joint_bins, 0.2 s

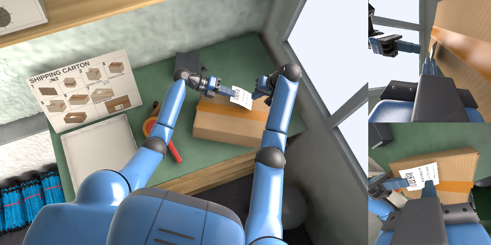R joints -6 60 48 23 -109 3, 705 -64 209, -8 36 -93, 18 -91 -37, 0. L joints 2 37 64 71 -85 -167, 687 28 191, 18 -93 -30, -6 30 -95, 0. Torso joints 616. Base. Camera 40 -16 1416, 34 14 -93, 37 -93 0

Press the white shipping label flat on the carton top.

127 126 126 127 132 127 0 127 127 131 113 126 134 0 128 128 128 128
